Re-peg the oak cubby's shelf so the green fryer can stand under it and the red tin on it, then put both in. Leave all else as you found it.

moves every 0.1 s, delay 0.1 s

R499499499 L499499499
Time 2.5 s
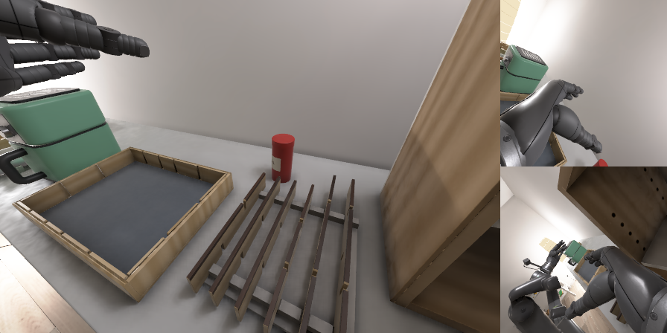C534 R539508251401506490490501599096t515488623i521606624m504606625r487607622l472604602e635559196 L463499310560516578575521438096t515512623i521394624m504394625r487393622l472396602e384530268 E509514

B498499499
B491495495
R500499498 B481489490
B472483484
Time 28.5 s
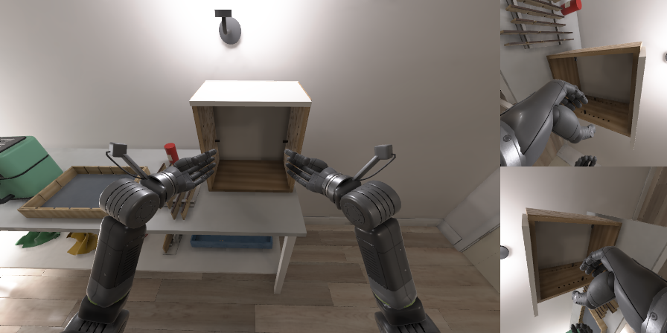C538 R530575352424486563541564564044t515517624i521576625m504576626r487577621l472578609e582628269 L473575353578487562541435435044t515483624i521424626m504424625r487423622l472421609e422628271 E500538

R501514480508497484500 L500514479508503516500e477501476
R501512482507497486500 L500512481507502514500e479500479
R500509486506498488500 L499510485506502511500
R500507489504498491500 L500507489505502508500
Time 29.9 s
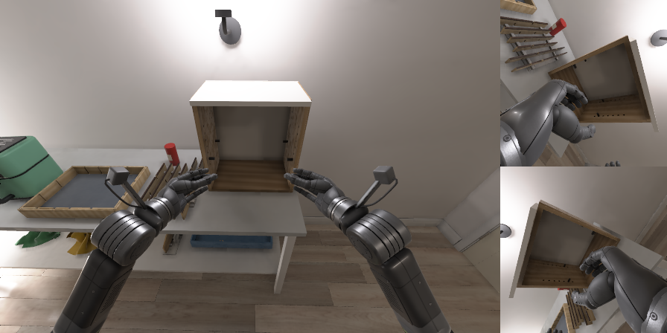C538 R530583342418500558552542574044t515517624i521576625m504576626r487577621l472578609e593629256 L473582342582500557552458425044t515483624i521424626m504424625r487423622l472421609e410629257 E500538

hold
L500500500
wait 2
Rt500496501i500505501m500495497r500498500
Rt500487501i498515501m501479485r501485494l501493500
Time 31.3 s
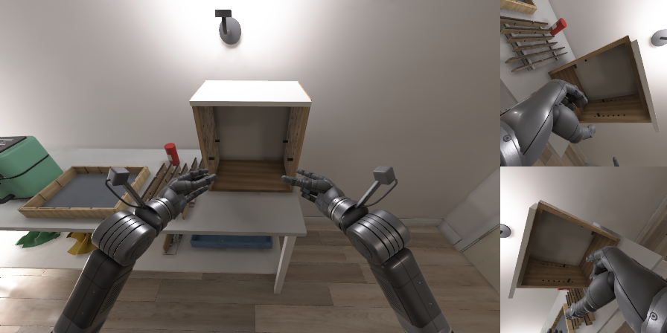C538 R530583343418500558552543574072t515488623i515605624m506543576r491540567l478539561e593629256 L473583342582500557552458425044t515483624i521424626m504424625r487423622l472421609e410630257 E500538

Rl500500499 B511501514
B524502531
B537504547
B547505559
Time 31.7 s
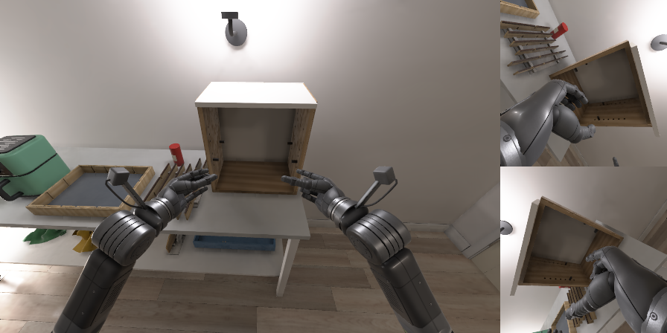C538 R530582343418500558552542574072t515488623i515605624m506544574r490540567l479539560e593629259 L473582343582499557552458425044t515483624i521424626m504424625r487423622l472421609e410630259 E500538

B553506567
R498500502 B555506571
B554506569
B548506562
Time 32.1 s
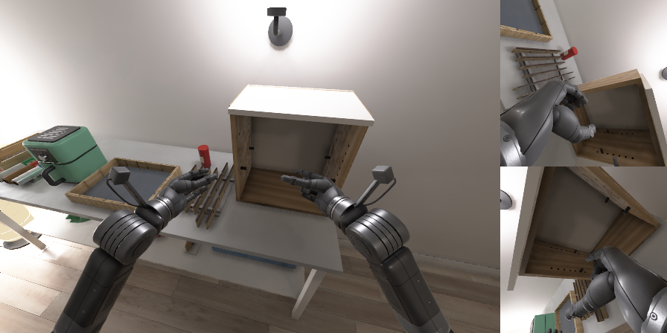C538 R530583343418500558552543574072t515488623i515605624m506544574r490540567l479539560e593629256 L473583343582500557552458425044t515483624i521424626m504424625r487423622l472421609e410629256 E500538

B540505551
B528503537
B515501521
hold
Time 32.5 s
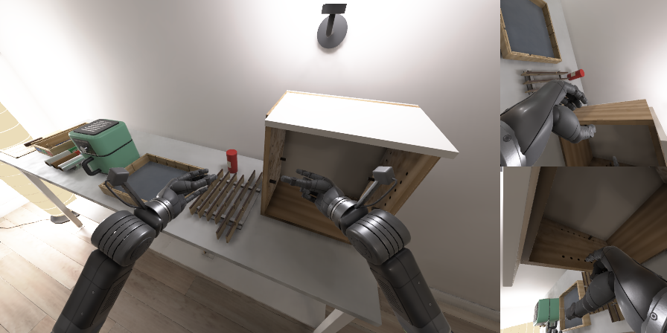C539 R530583342418500557552543574072t515488623i515605624m506544574r490540567l479539560e593629254 L473583342582500557551458425044t515483624i521424626m504424625r487423622l472421609e410629255 E500538

hold
hold
hold
R500501504500500500500
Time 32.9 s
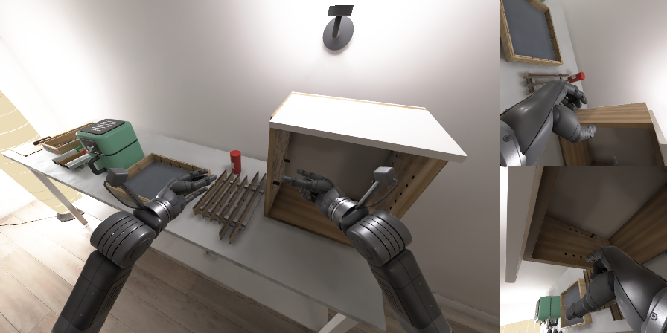C538 R530583343418500558552542574072t515488623i515605624m506544574r490540567l479539560e593629257 L473582342582499557552458425044t515483624i521424626m504424625r487423622l472421609e410630257 E500538

hold
hold
hold
hold
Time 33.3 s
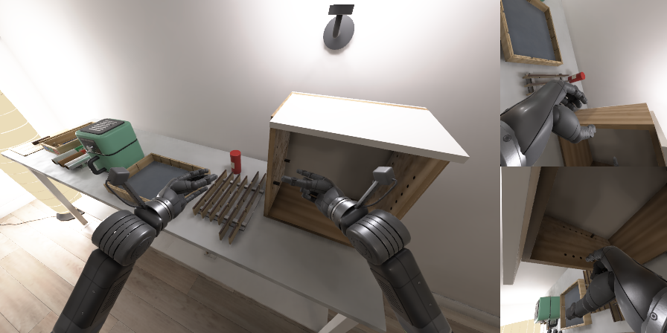C538 R530583343418500558552542574072t515488623i515605624m506544574r490540567l479539560e593629255 L473583342582500557552458425044t515483624i521424626m504424625r487423622l472421609e410629256 E500538

hold
hold
R500501502t500502501i500498501
R501505507500498500500t500511502i500488502
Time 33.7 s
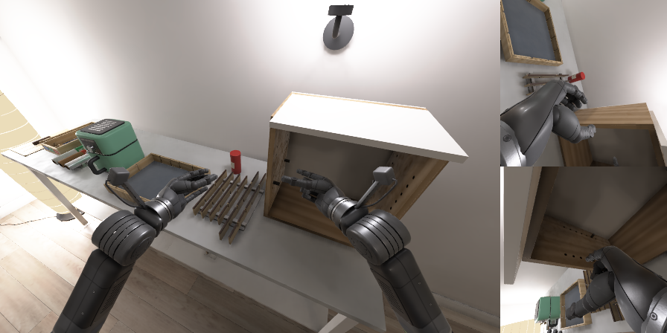C538 R530583343418500558552542574072t515488623i515605624m506544574r490540567l479539560e593629256 L473583342582500557552458425044t515483624i521424626m504424625r487423622l472421609e410630257 E500538

R503512515500496500500t500517502i500483502
R505520525500493500500
R506526532500491500500t500509499i500490499
R507531536500490500500t500508499i500490499
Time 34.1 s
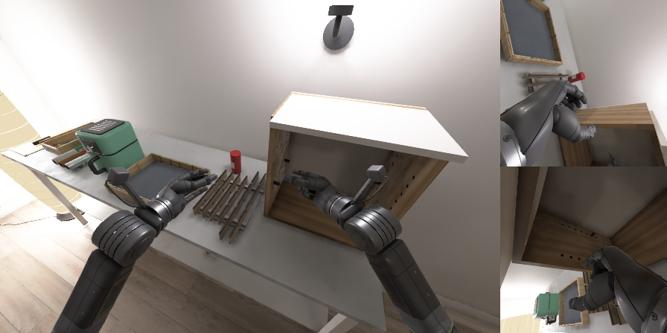C538 R531589349415500552547542578047t515504625i515589626m506544574r490540567l479539560e596628255 L473583342582500557552458425044t515483624i521424626m504424625r487423622l472421609e410630257 E500538

R508534538500490500500t500511500i500489500
R510537537500493500500t500512500i500487500
R511538535500496499500t500511500i500488500e511487512
R510541529t500509500i500495500
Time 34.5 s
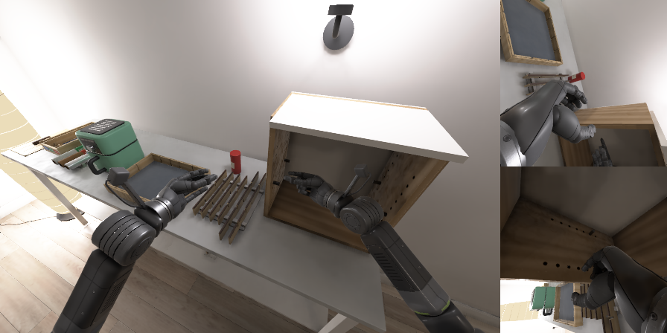C538 R534603363409499542537542583028t515516625i515574625m506544574r490540567l479539560e602622258 L473583342582500557552458425044t515483624i521424626m504424625r487423622l472421609e410630256 E500538

R510543525t500507500i500496500
R507543518t501511498i501486497m500500499r500501498l500500499
R505540513t501500500i499498500m500500501r500500499l500501500
R497527509t501508498i501493498m501500500l500500499
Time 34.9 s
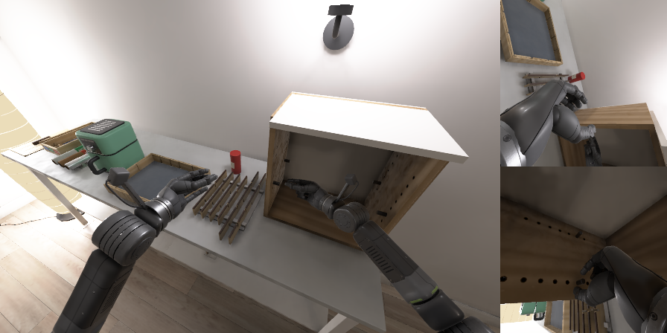C538 R538620373409500541537542583011t515527624i516563624m506544573r490540566l479539559e604620261 L473583342582500557552458425044t515483624i521424626m504424625r487423622l472421609e410630256 E500538

R491515508t499498501i499506502m500500501l500500501
R485503507i499504501
R483499506t499496501
R483496506
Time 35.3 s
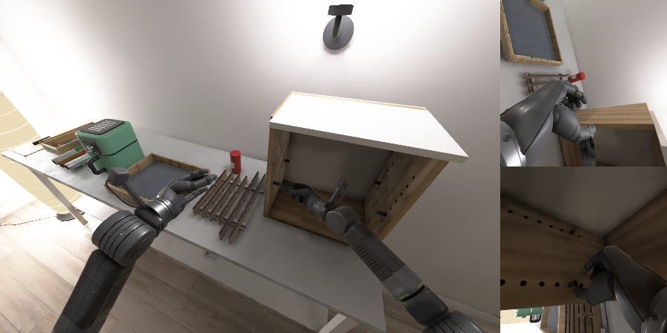C538 R534625376409500541537542583014t515527624i515568626m506544574r490540566l479539560e601621264 L473583342582500557552458425044t515483624i521424626m504424625r487423622l472421609e410630256 E500538

R485497505
R490497503
hold
hold
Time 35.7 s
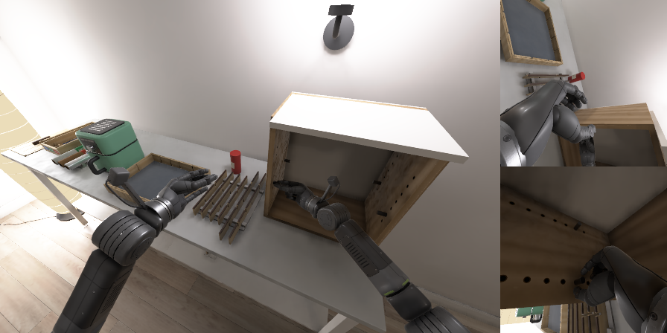C538 R529625378409500541537542583016t515525624i515568625m506544575r490540566l479539560e595624266 L473583342582500557552458425044t515483624i521424626m504424625r487423622l472421609e410630256 E500538

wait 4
R500499499
hold
R500499499
hold
hold
R496500501t500506500i500494500
R493501502
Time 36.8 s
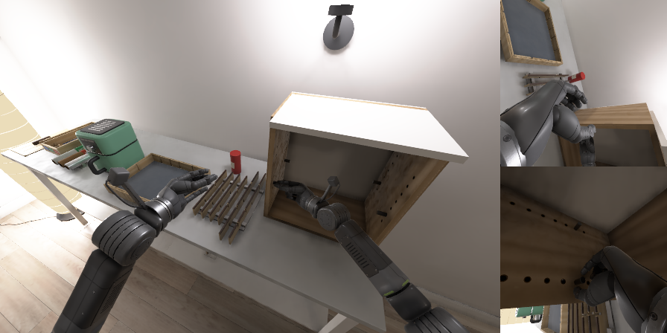C538 R529624377409500541537542583015t515526624i515568626m506544575r490540566l479539560e595624266 L473583342582500557552458425044t515483624i521424626m504424625r487423622l472421609e410630256 E500538

Ri500494500
R497500500t500504500i501494500
Rt500504500i501494500
Rt500504500i501494500
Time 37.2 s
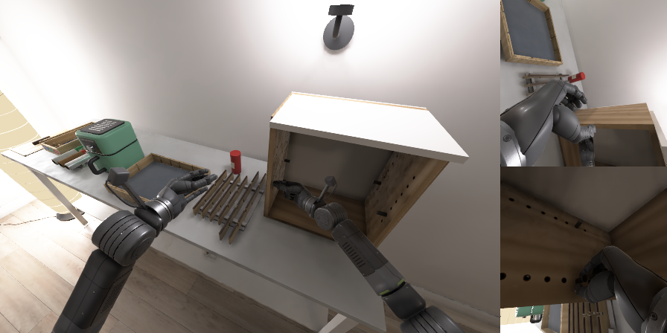C538 R528625378409500541537542583005t515532624i516560626m506544574r490540566l479539560e593625266 L473583342582500557552458425044t515483624i521424626m504424625r487423622l472421609e410630256 E500538

R501499499t500505500i500499500
Rt501511496i502487495m500500499r500501499l500500499
Rt502522491i504476489m500500497r500500497l501500497
Rt504531485i507467483
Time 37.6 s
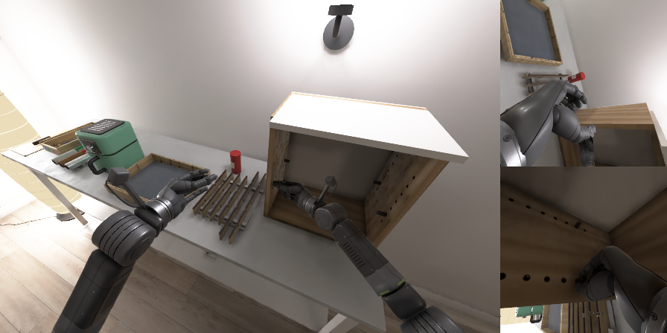C538 R528625378409500541537542583002t515535624i516559626m506544574r490540565l478539559e593625266 L473583342582500557552458425044t515483624i521424626m504424625r487423622l472421609e410630256 E500538

R501498499m500500497r500500497
Ri505468483m500500497r500500497l501500497
Rm500500497
Rm500500497r500500497
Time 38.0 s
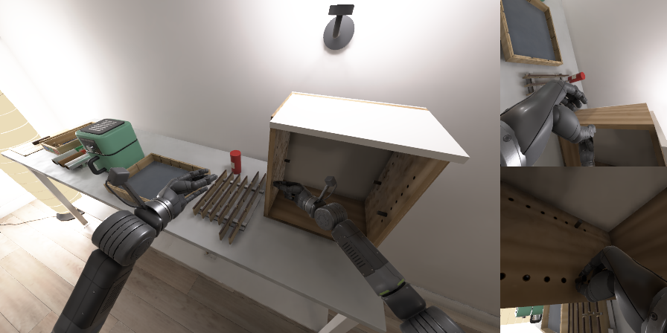C538 R528625378409500541537542583000t514536624i516558626m506544570r491540561l479539556e593625266 L473583342582500557552458425044t515483624i521424626m504424625r487423622l472421609e410630256 E500538

Rm500500497r499500497l500500498
hold
Rm500500497r500501498l500500498
hold
Rm500500497r500501499l500501499
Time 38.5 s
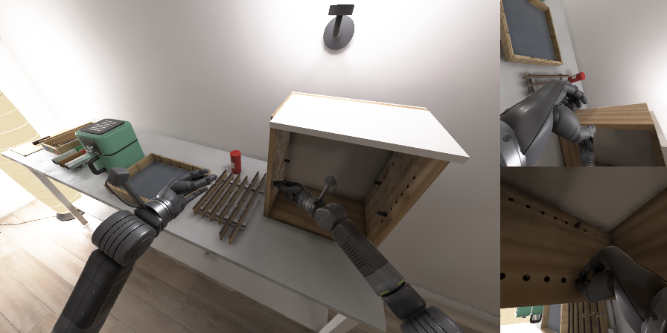C538 R528625378409500541537542583000t514536624i516558626m506544566r490540558l479539553e593625266 L473583342582500557552458425044t515483624i521424626m504424625r487423622l472421609e410630256 E500538

hold
Rt505529486m500501498r499501499l500501499
R504499498
R508499497
R512499496r500502499l500501499
R515499495
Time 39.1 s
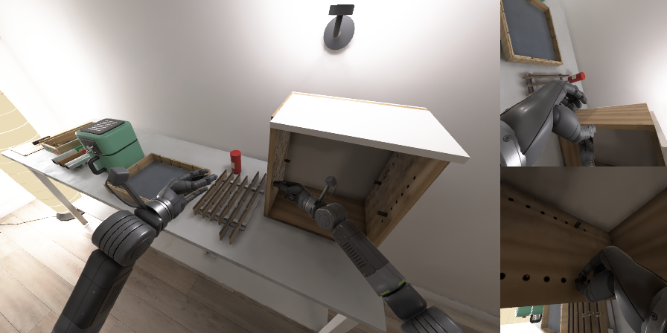C538 R528625378409500541537542583001t515536624i516558626m506545563r490541557l478541552e594624266 L473583342582500557551458425044t515483624i521424626m504424625r487423622l472421609e411630256 E500538

R517499494
R516499494
R510499496
hold
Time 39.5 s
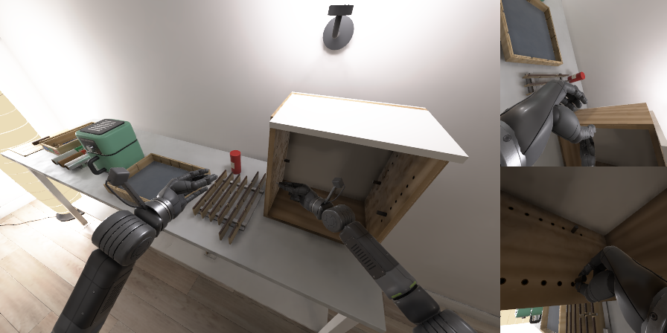C538 R533625376409500541537542583001t515536624i516557626m506545563r490543556l478541551e598623264 L473583342582500557552458425044t515483624i521424626m504424625r487423622l472421609e410630256 E500538

hold
hold
hold
R500491500
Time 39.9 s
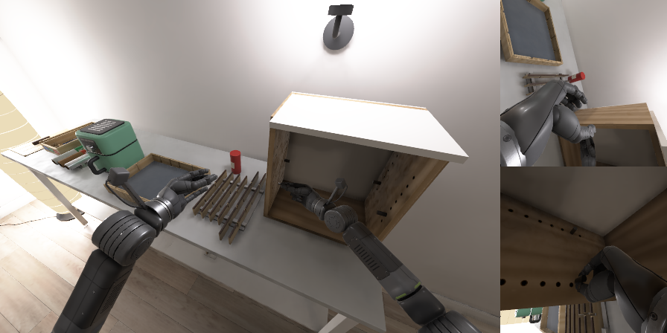C538 R534625376409500541537542583001t515536624i516557626m506545563r490543556l478541551e599622264 L473583342582500557552458425044t515483624i521424626m504424625r487423622l472421609e410630256 E500538

R499483499e503497503
R498472499e503496505
R498467499e502496506
R498463499
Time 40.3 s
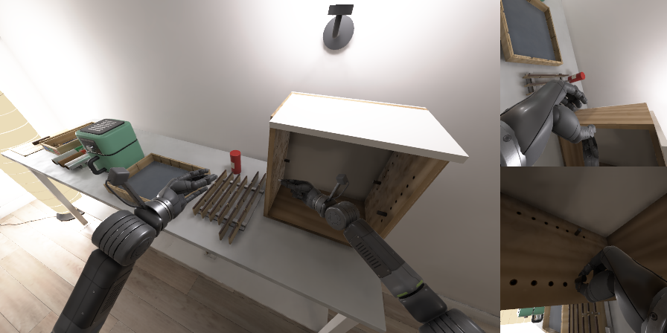C538 R534620376409500541537542583001t515536624i516557626m506545563r490543556l478541551e600621265 L473583342582500557552458425044t515483624i521424626m504424625r487423622l472421609e410629256 E500538

R498463499
R497466499
R497471500
R495482501
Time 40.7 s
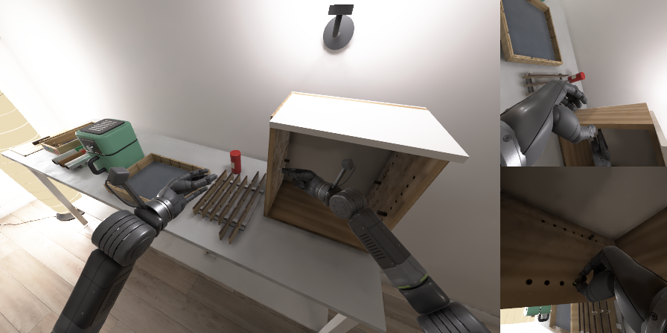C538 R533606376409500541537542583001t515536624i516557626m506545563r490543556l478541551e600620268 L473583342582500557552458425044t515483624i521424626m504424625r487423622l472421609e410629256 E500538

R493490502
hold
R497498501
R500499500
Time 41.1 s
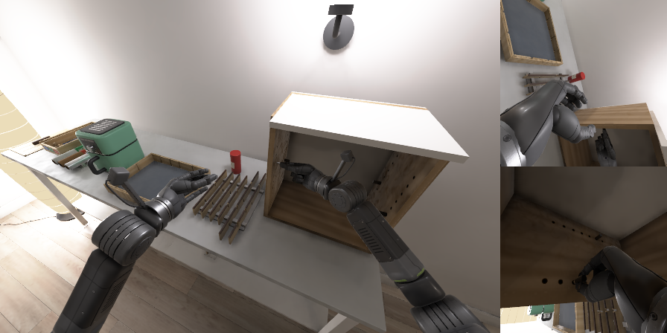C538 R531601376409500541537542583001t515536624i516557626m506545563r490543556l478541551e598619270 L473583342582500557552458425044t515483624i521424626m504424625r487423622l472421609e410629256 E500538

Rt506530486
hold
hold
R499498499
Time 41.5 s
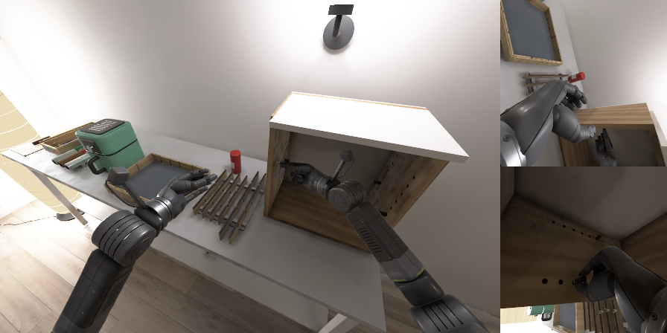C538 R531601376409500541537542583001t516536624i516557626m506545563r490543556l478541551e598619270 L473583342582500557552458425044t515483624i521424626m504424625r487423622l472421609e410629256 E500538

R498498500
R497499500
R497500501
R497501501
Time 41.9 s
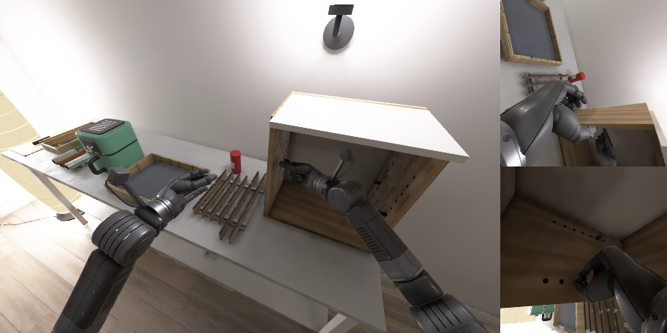C538 R531601377409500541537542583001t516536624i516557626m506545563r490543556l478541551e598619271 L473583342582500557552458425044t515483624i521424626m504424625r487423622l472421609e410629256 E500538

R497500501
R497499500
R496499500
R496499500
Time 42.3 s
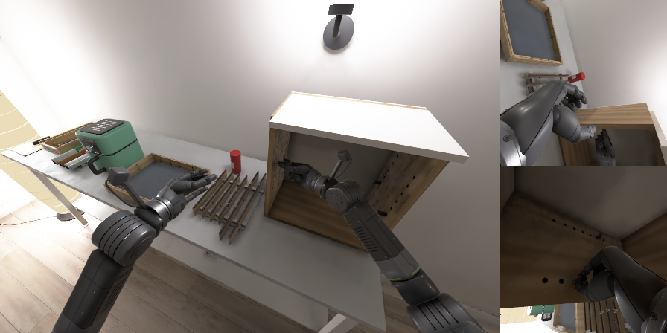C538 R530601377409500541537542583001t516536624i516557626m506545563r490543556l478541551e597620271 L473583342582500557552458425044t515483624i521424626m504424625r487423622l472421609e410629256 E500538

R496500500
R496499500
hold
hold
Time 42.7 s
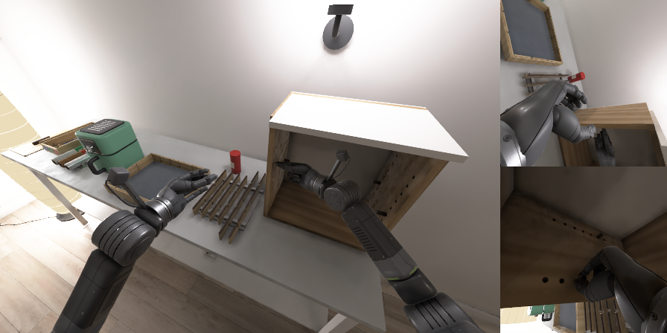C538 R529601377409500541537542583001t516536624i516558625m506545563r490543556l478541551e595620272 L473583342582500557552458425044t515483624i521424626m504424625r487423622l472421609e410629256 E500538

hold
R496499500
R494499500
R492499500
R491499500
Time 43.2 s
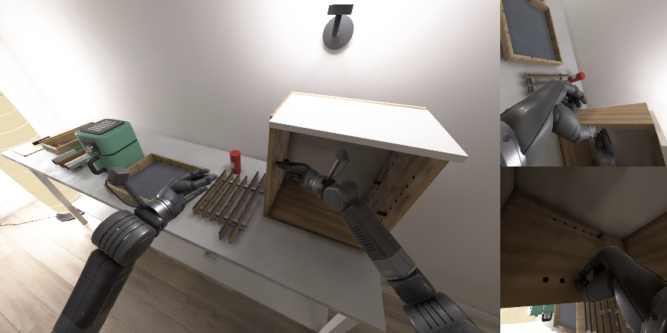C538 R528601378409500541538542583001t516536624i516558625m506545563r490543556l478541551e595620272 L473583342582500557552458425044t515483624i521424626m504424625r487423622l472421609e410629256 E500538

R490499501
R489499501
R489499501
hold
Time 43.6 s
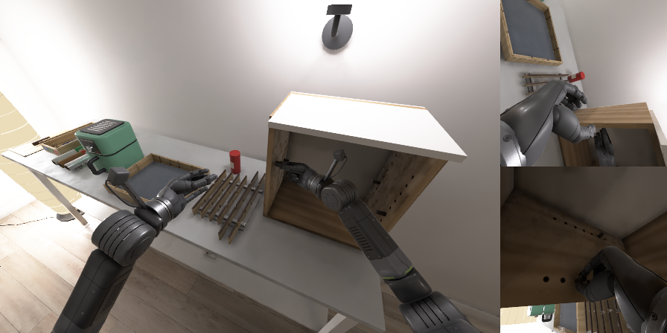C538 R527601378409500541538542583001t516536624i516558626m506545563r490543556l478541551e593621273 L473583342582500557552458425044t515483624i521424626m504424625r487423622l472421609e409629257 E500538

hold
hold
R497499499t503523491i504476489
R500499498t501508497i501491497
R501499498t500499500i500501500
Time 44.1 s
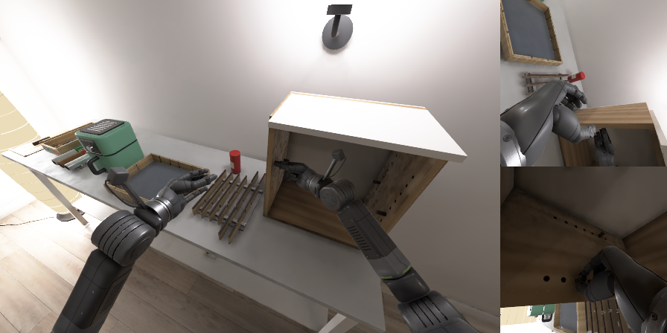C538 R526601378409500541538542583001t516536624i516558626m506545563r490543556l478541551e593621273 L473583342582500557552458425044t515483624i521424626m504424625r487423622l472421609e409629256 E500538

R501499497t500499500
R507499495t500498500i500501500
R516499493t500498500i500501500
R525499494t500495500i499504499m500500502r500499501l500499501
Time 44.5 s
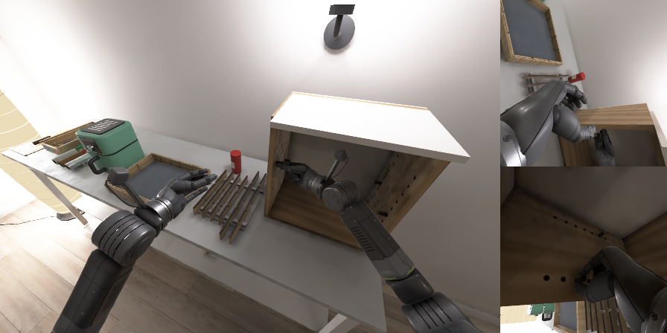C538 R528601377409500541537542583004t516534624i516561626m506545563r490543556l478541551e595620271 L473583342582500557552458425044t515483624i521424626m504424625r487423622l472421609e410629256 E500538

R528500499t500492500i499508499m500501504r500499502e523488492
R527506515500501501500m500499506r500498506l501498505e516486503
R523511531i500504500m500497506r500499504l501499504
R521514541500502500500i500501500m500498505r500497504
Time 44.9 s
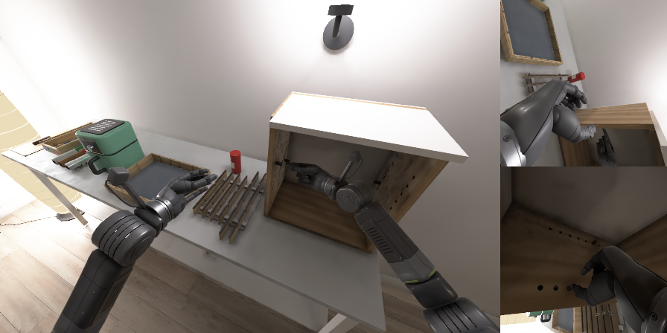C538 R538602378409500541537542583015t515527624i515568625m506545567r490542558l478540553e603617269 L473583342582500557552458425044t515483624i521424626m504424625r487423622l472421609e410630257 E500538

R521514544500503500500m500499504r500498503l500500502
R521515543r500499503
R521516542500502500500m500500502r500500502l500500502
R519522539500502500500m500501502r500500502
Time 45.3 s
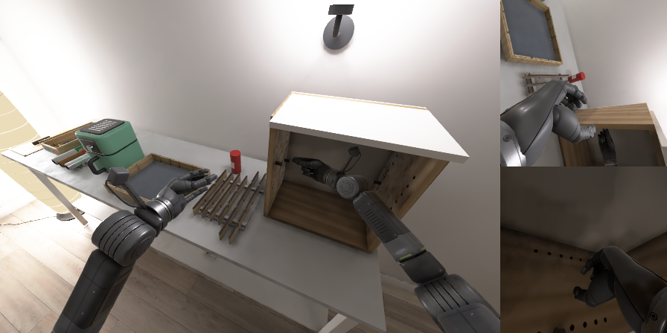C538 R547608395410499544539542582016t515525624i515569625m506543572r490539563l478539556e601611278 L473583342582500557552458425044t515483624i521424626m504424625r487423622l472421609e410629256 E500538

R515529533500502499500r500500502l500500502
R510534523r500501501
R505534514r500501501
R496525508499501500500l501500501
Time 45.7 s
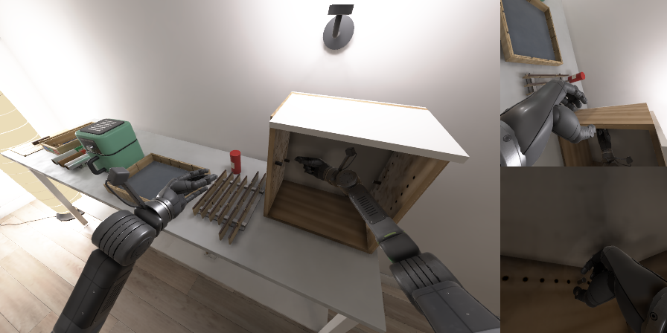C538 R554619408411499545541542581016t515525624i515569625m506544574r490539565l478539559e591609288 L473583342582500557552458425044t515483624i521424626m504424625r487423622l472421609e410629256 E500538

R489512506
R485502506
R484499505
R483497505
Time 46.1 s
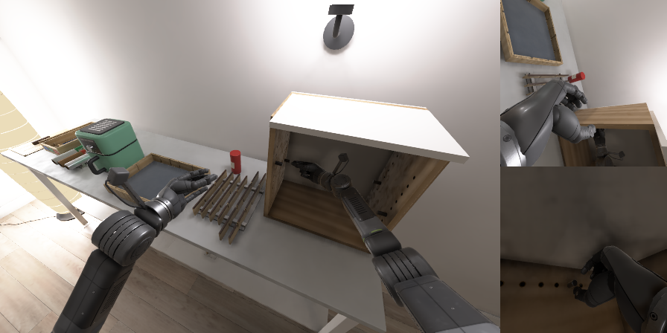C538 R551626412411500546541543580016t515525624i515569625m506544574r490540566l479539559e584610291 L473583342582500557552458425044t515483624i521424626m504424625r487423622l472421609e410629256 E500538

R485496505
R490496503
hold
hold
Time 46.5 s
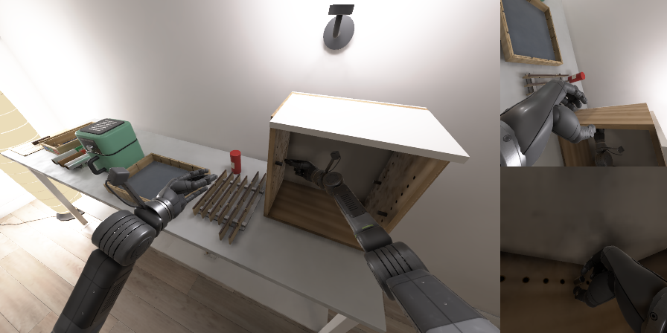C538 R545625414411500546541543580016t515525624i515569625m506544574r490540566l479539559e581609293 L473583342582500557552458425044t515483624i521424626m504424625r487423622l472421609e410629256 E500538

hold
hold
R498499500t500501500i500498500
R496499501t500503500i500496500
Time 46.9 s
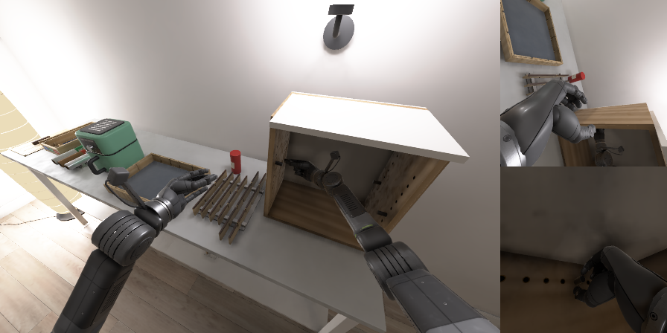C538 R545625414411500546541543580016t515525624i515569625m506544574r490540566l479539559e581609293 L473583342582500557552458425044t515483624i521424626m504424625r487423622l472421609e410629256 E500538

hold
Rt500503501i500496500
Rt500503500i500496500
Rt500503500i500496500
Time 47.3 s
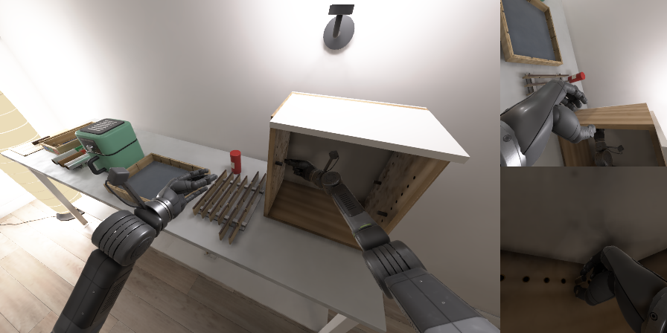C538 R544625414411500546542543580011t515528624i516564625m506544574r490540566l479539559e580609294 L473583342582500557552458425044t515483624i521424626m504424625r487423622l472421609e410629256 E500538

Rt499504500i500495500
Ri500495500
Rt500503500i501495500
Rt500504500i500499500
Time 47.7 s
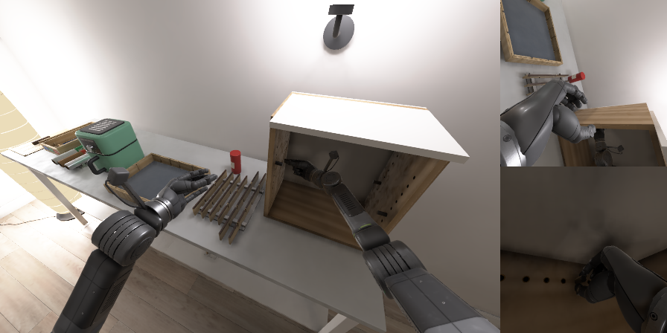C538 R544625414411500546542543580004t515532624i516559626m506544574r490540566l479539559e580609294 L473583342582500557552458425044t515483624i521424626m504424625r487423622l472421609e410629256 E500538

R500498498t500501500i500498500
Rt501512496i502487495m500500499r500500499l500500499
Rt503523491i505475489m500500497r500500497l500500497
R500499499t504530486i507468483
Rm500500497r500500497
Rm500500497r500500497l501501498
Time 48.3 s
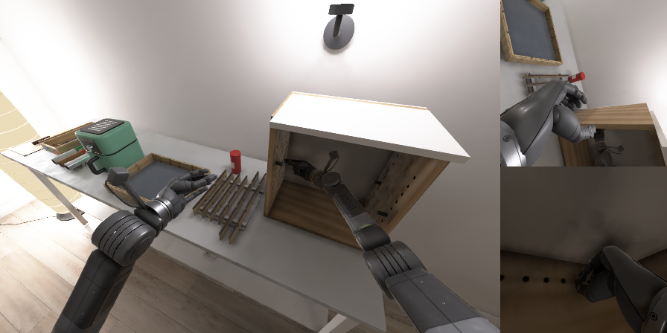C539 R544625414411500546541543580000t515536624i516557625m506544572r490540563l479539557e580609294 L473583342582500557552458425044t515483624i521424626m504424625r487423622l472421609e410629256 E500538

R501498499m500500497l501501498
Ri507469484m500500497r500500497l501501498
Rm500500497r500500497l500500498
hold
Rm500500497r500501497l500500498
